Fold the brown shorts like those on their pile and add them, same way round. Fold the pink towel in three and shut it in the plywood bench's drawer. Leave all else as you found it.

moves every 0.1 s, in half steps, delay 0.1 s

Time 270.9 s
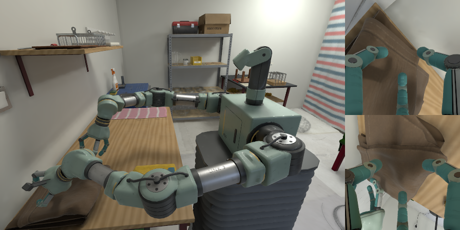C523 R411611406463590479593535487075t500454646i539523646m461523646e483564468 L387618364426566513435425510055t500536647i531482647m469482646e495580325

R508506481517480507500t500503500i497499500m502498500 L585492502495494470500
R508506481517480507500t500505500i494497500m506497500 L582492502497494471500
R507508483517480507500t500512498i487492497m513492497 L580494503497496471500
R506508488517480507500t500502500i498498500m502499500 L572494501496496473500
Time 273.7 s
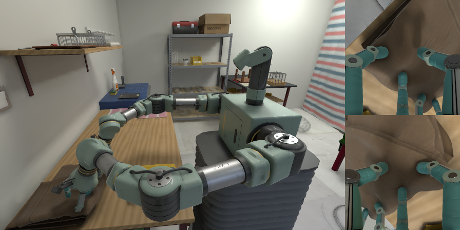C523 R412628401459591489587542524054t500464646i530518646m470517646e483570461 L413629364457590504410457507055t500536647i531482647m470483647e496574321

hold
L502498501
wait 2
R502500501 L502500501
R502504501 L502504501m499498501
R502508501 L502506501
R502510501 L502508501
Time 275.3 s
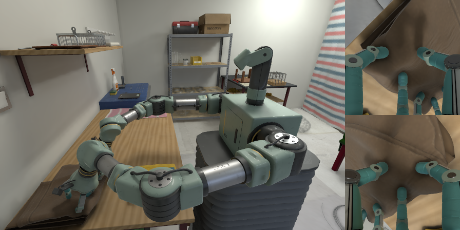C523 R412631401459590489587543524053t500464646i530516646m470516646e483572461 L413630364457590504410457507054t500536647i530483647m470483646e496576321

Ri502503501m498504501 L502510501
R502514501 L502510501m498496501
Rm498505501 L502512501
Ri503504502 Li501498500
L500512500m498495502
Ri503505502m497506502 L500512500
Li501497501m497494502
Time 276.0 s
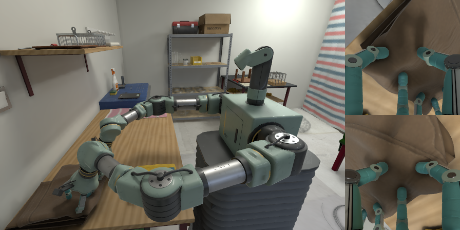C523 R412631401459590489587543524053t500464646i530516646m470516646e483572460 L413631365457590504410457507054t500536647i530483646m470484646e496576322

R502514501i504505502 L502514501
Ri504506502m497507501
hold
Ri504506502 Lm496493502
Rm496507502
hold
Ri505507502 Li502497501m496492502
Rm496507502
hold
Ri505507502 Lm495492503
Lm495491503
Ri506507502m495507501
Ri506508502 Li502496501
hold
Rm495507502 Lm494491502
Rm495507502
Lm494490502
R502512501t500498500i508509502m493508502 L503512499t500502500i503496501m492489502
R502502501 L503500499i504496501
R502490501t500497500i511510502m491509501 L502488501t500503500i505495501m490488501
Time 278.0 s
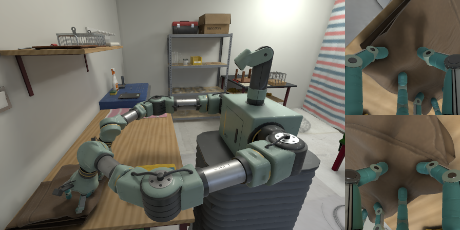C523 R412631401458590489587543524056t500463646i530518646m469518647e483572460 L413631365457590504410457507056t500537647i531482647m469483647e496576322

R504478502i511510502m491508501 L502476501i505495501m490488501
R504466502t500497500i512510501m490508500 L504466502498500499500t500503500i506496501m489489501
R505458503i510507500m492505500 L505456503i504498500m491492500
R504452502t500496500i508505499m494502499 L505452503t500504500i502500499m492495499
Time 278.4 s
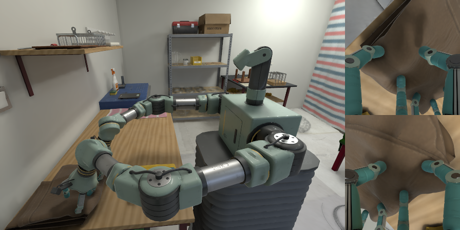C523 R412628401459591489588542524074t500460646i540526648m461527647e483569461 L413628364458591504410458507072t500540647i537477648m461473648e496573321

R504454502i500498499m501496499 L504454502500500500500i500502499m498500499
R504458502496502498500t500496500i497495499 L502458501503496499500t500504500i502501499m502505499
R502460501491510495500t500497500i496495499 L502462501508490497500t500503500m504507500
R501462503487518491500t500495500i499498499m499499500 L502464501512484495500t500505500i503498500m501504500
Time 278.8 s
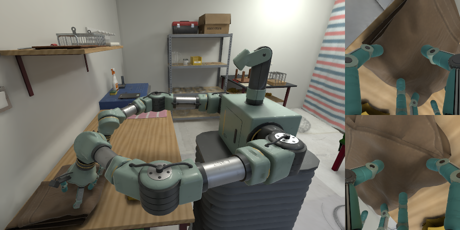C523 R412622401459591489588542523077t500456646i542525647m460524646e483566461 L413621364458591504410458506077t500544647i539478647m458473647e496569322

R503464504483524489500i500499500 L503464499516478495500m500502500
R504464505481528488500t500495500i503501500m496502500 L504462497519474494500t500505500i504497500m497499500
R503464506480530487500m497502500 L506462497522472493500
R503464511480532487500t500496500i504502500m496502500 L506464497523472491500t500504500i504498500m496498500
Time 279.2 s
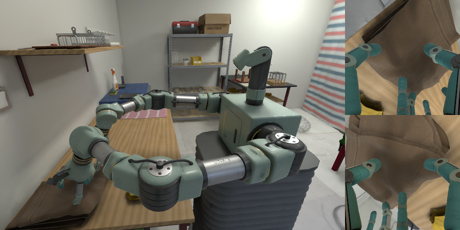C523 R412616401463592486592538508082t500451646i542524646m457524646e483563461 L413616364460591507408460492082t500549647i542475647m457476647e496567322

R502464513478532486500t500496500i503502500m497502500 L507464495523470491500t500504500i504498500m497498500
R504464513478532486500t500496500i504502500m496502500 L507466495523470491500t500504500i504498500m496498500
R503466515478532486500t500496500i504502500m496502500 L508466493523470491500t500504500i504498500m496498500
R504466518477534483500t500496500i504502500m496502500 L509466491522470493500t500504500i504498500m496497500
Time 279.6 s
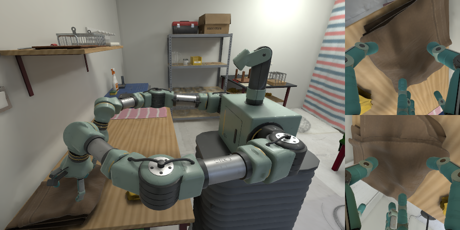C523 R412611403467592481594531488091t500446646i546527646m453527646e483562463 L414611364463592512410467473092t500554647i546473647m453473647e496565321

R506470519477534483500t500496500i504503500m496502500 L512468490522470493500t500504500i504498500m496498500
R505472521478532486500t500496500i504502500m497502500 L512470490522470493500t500504500i504498500m496498500
R505474521478532486500t500496500i504502500m496502500 L512474490523472491500t500504500i504498500m497498500
R506476523480530487500t500497500i503502500m497502500 L512476490522472493500t500504500i504498500m497498500
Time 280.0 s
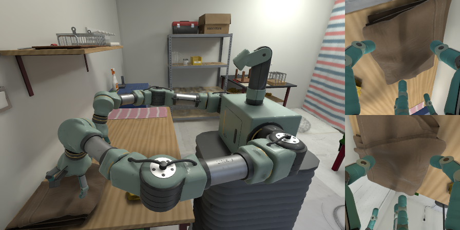C523 R413607405471592475592521468102t500441647i551529647m449529647e484561467 L415606362464592517414474455102t500559647i551471647m449471647e497564318

R506480523480530487500t500496500i503502500m496502500 L512480490522472493500t500504500i503498500m497498500
R507482522481528488500i503502500m497502500 L512482490520474492500t500503500i503498500m497498500
R507484522481526488500t500496500i504502500m497502500 L514484491519476494500t500503500i503498500m497498500
R507486522483524489500i503502500m497502500 L513486489517478493500t500503500i503498500m497498500
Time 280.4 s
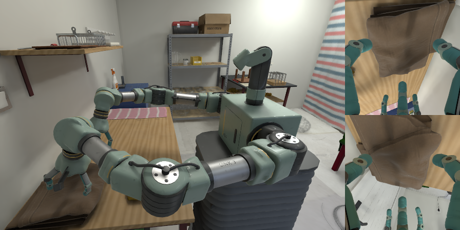C523 R413604409472591470587511452110t500437647i555531647m445531647e484562471 L416604361465591522421484441111t500564647i555468647m445468647e498565315

R505488521483524489500t500497500i503502500m497502500 L513488489516478495500t500503500i503498500m497498500
R505490521485522490500t500497500i503502500m497502500 L512490490516480495500t500504500i503498500m496498500
R505492521485522490500t500497500m497502500 L512492490514480494500
R505494521487520491500t500496500i503502500m497502500 L512494490513482496500t500503500i503498500m497498500
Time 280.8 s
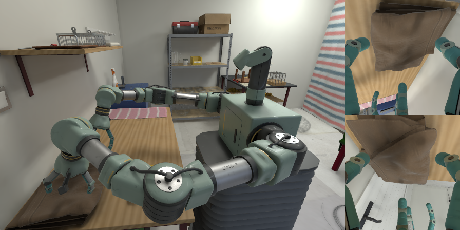C523 R413602412474590465581501441119t500433647i558534647m442534647e484563475 L418602359465590526428492431119t500568647i558466647m441466647e500566312

R505496521487520491500 L512496490513482496500
R507496517489518492500 L511496492512484495500
hold
R505496507 L506496497505494498500
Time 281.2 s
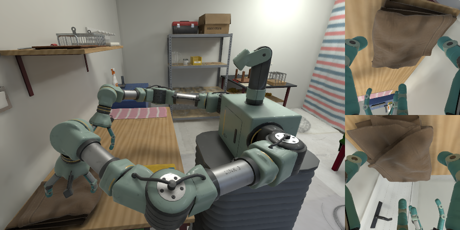C523 R414602414474589462574493433124t500429647i561535647m439535647e485564478 L419602358465589529435499424124t500570647i561465647m439465647e501567310

hold
hold
hold
hold
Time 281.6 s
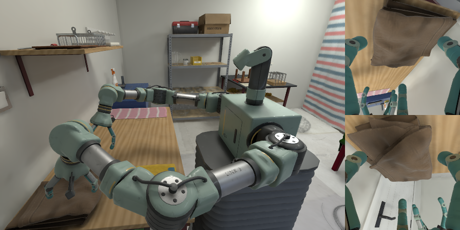C523 R414602415474589462573491432125t500429647i561535647m439535647e485564479 L419602358465589530436500423124t500570647i561465647m439465647e501568309

B499499500
B496495500
B491489500
B486482500
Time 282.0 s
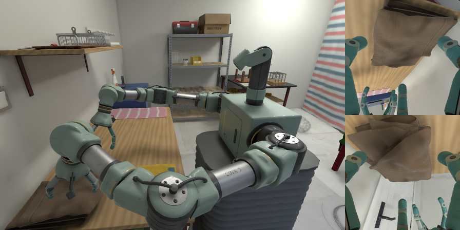C523 R415602416475589462573492432125t500429647i561535647m439535647e487564481 L420602359465589530436501423124t500570647i561465647m439465647e503568311

B482477501
R505496507 B478472501
B474467501
L502498501 B470463500
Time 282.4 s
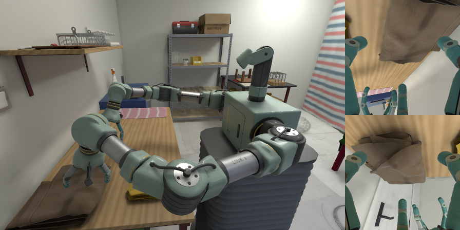C523 R423602429474589462573492432125t500429647i561535647m439535647e495564493 L429602372465589530436500423124t500570647i561465647m439465647e511568323

B467459501
B464455501
B461451501
B458448500
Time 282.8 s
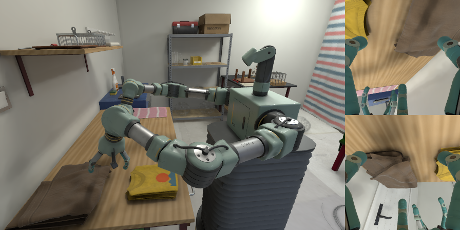C523 R437602448475589462573492432125t500429647i561535647m439535647e508564513 L443602391464589530437500423124t500570647i561465647m439465647e525568343

B457446501
B456445501
B454443501
B453442501
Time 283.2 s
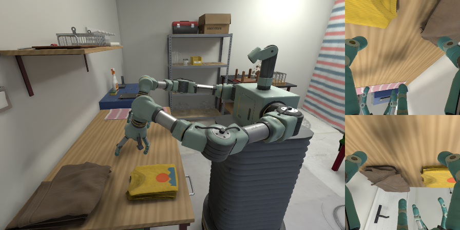C523 R454602473475589461573491432125t500429647i561535647m439535647e525564538 L460602416464589529437500423124t500570647i561465647m439465647e542568368

B454442501
B455443501
B455444501
B456445501
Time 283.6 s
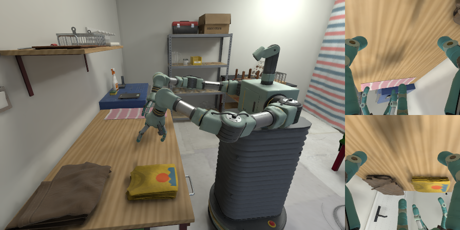C523 R471602499475589461573491433125t500429647i561535647m439535647e542564563 L477602442464589529437500422124t500570647i561465647m439465647e560568394

B458447501
B460450501
B462454501
B465457501
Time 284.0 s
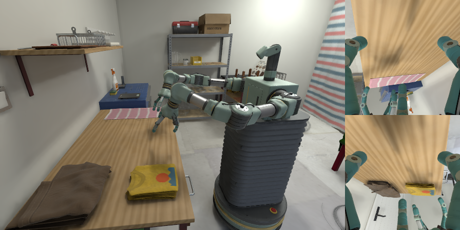C523 R487602522475589461574491433125t500429647i561535647m439535647e557564586 L493601464464589529437500422124t500570647i561465647m439465647e575568417

B469461500
B473465500
B476470500
B480475501
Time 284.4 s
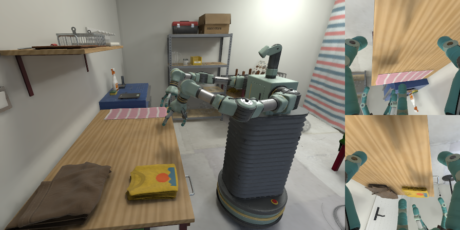C523 R497602538475589461574491433125t500429647i561535647m439535647e567564602 L503602481464589529437500422124t500570647i561465647m439465647e586568433

B485481501
B489486501
R502498496500500500500 B493492500
hold
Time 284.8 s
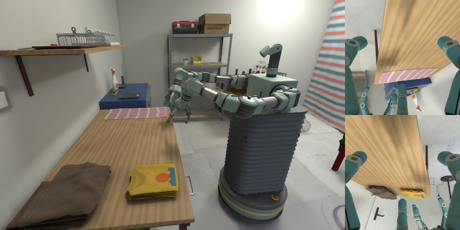C523 R502602544475589461574491433125t500429647i561535647m439535647e572564608 L508602487464589529438500422124t500570647i561465647m439465647e591568440

hold
hold
hold
hold
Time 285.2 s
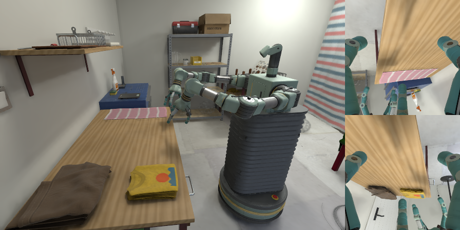C523 R502602544475589461574491433125t500429647i561535647m439535647e572564609 L508602486464589529437500422124t500570647i561465647m439465647e591568439

hold
hold
hold
hold
hold
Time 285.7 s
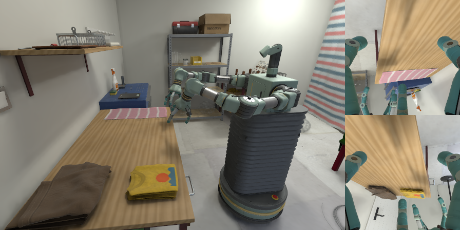C523 R502602544475589461574491433125t500429647i561535647m439535647e572564609 L508602487464589529437500422124t500570647i561465647m439465647e591568439

hold
L517498484496502503500t500498500
L528502467492506507500t500493500i494504501m506504501
L539504451490508511500t500497500i498501500m501501500
L543508444487510511500t500497499i498502499m502501499
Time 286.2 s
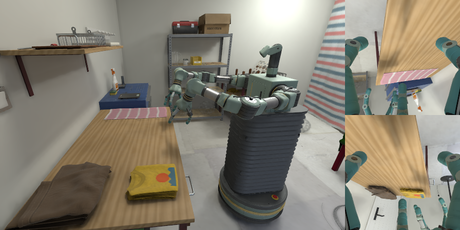C523 R502602544475589461574491433125t500429647i561535647m439535647e572564609 L511602483462589527436496423117t500565647i558467648m442467648e594568435

L544510442487512511500t500499500i498501499m502501499
L545512440487512511500
L546514438486512513500t500498500i497501500m503502500
L546518434484512514500t500496501i493504501m507504501
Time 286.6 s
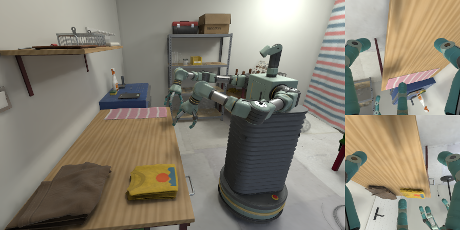C523 R502602544475589461574491433125t500429647i561535647m439535647e572564609 L517604473458588523432487428112t500564647i556468647m444468647e601570424

L547522432483514516500t500499500i497502500m502501500
L549526428483514516500t500498500i497502500m503502500
L548528426483516516500t500498499i498502499m503502499
L547532423480516517500t500493500i497502500
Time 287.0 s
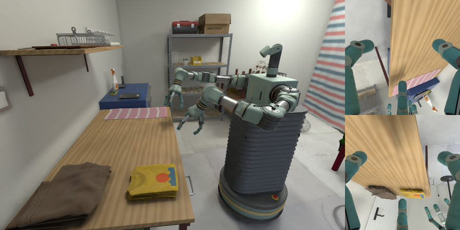C523 R502602544475589461574491433125t500429647i561535647m439535647e572564609 L524608462452586519428474435103t500561647i551471647m449471647e610573414

L546536425479518518500t500496500i496502500m504502500
L544540424479518518500t500493500i495502500m505503500
L543546423479518518500t500498500i496502500
L539548421478518520500t500495500i496502500m504502500
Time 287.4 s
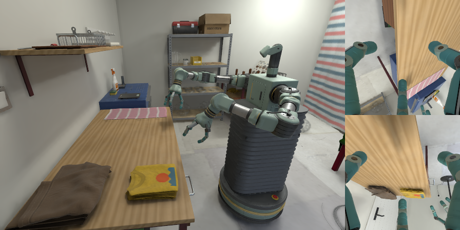C523 R502602544475589461574491433125t500429647i561535647m439535647e572564609 L530615450446583514426461446091t500554647i546473647m454474646e622577405

L535550424476518519500t500493500i496503500m505503500
L532552426476518519500t500494500i496503500
L530552430478518520500t500496500i496503500m504502500
L526554433479516518500t500495500i496502500m504502500
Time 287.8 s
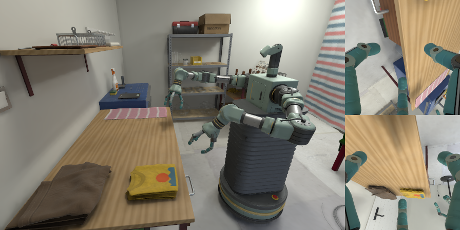C523 R502602544475589461574491433125t500429647i561535647m439535647e572564609 L535623438438578510426447458079t500548647i542476647m459476646e634581399

L522556437479516518500t500495500i496502500m504502500
L518560440480516517500t500495500i496502500m504503500
L512564443482514518500t500495500i496502500m504503500
L510566447483514516500t500495500i496502500m504502500
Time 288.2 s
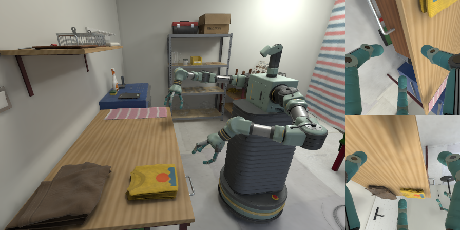C523 R502602544475589461574491433125t500429647i561535647m439535647e572564609 L537632428432573508429436471068t500541647i537479647m463479647e643584396

L508566450484514514500t500495500i496502500m504502500
L506566454484512514500t500495500i495503500m504502500
L503564459486512513500t500496500i495503500m504502500
L500564462486510513500t500496500i495503500m504502500
